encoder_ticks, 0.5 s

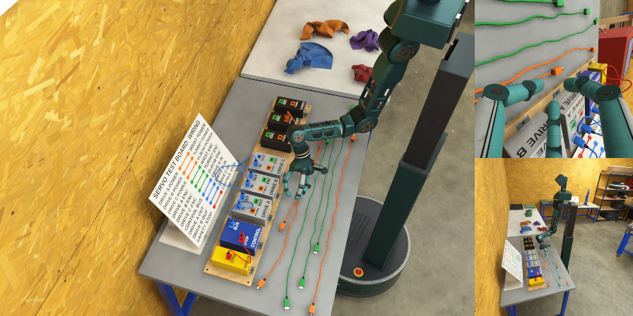R joints -44 4 89 27 -105 -27, 230 353 90, -19 75 -63, 49 63 60, 31, tips 0 -24 152, 21 12 152, -21 12 152. Torso joints 825. Base. Camera -170 1250 1556, 37 -50 -78, -84 -55 -5
1542,2092,3059,2359,856,1740,31,0,-24,152,21,12,152,-21,12,152,825,0,0,2048

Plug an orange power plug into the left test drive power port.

1479,2213,2778,2482,987,1936,31,0,-23,151,21,12,153,-21,12,152,825,0,0,2048
